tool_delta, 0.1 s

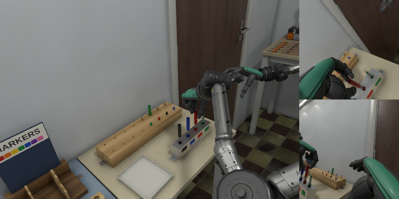R 327 469 855, -78 53 -34, -62 -70 35, 96, tips 15 -12 123, 21 106 124, 4 106 125, -13 107 122, -28 104 102. L 133 474 676, -4 100 7, 38 8 -92, 19, tips 15 -30 125, 24 -64 126, 6 -64 126, -10 -41 60, -22 -41 54. Base. Camera 610, -5 51 86, 100 10 0

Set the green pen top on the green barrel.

R500500500t500500500i500500500r500500500 L500498479500500500502t500502500i500499500m500499500r500502504l501502503 B500500500
